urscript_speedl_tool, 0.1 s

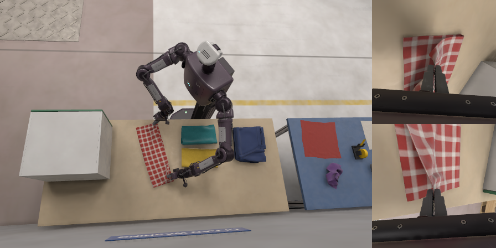R -73 1801 627, -53 78 -32, -75 -61 -25, 2. L 56 1801 203, -64 77 -3, -72 -61 -33, 2. Base. Camera 2686, 10 94 33, 99 -10 0

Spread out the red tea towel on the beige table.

speedl(in_tool([-0.008, -0.052, 0.009, 0.00, 0.00, 0.00]), a=5) # right
rq_move(248) # right
speedl(in_tool([0.022, -0.027, 0.012, 0.00, 0.00, 0.00]), a=5) # left
rq_move(255) # left
set_base([0.000, 0.000, 0.00])
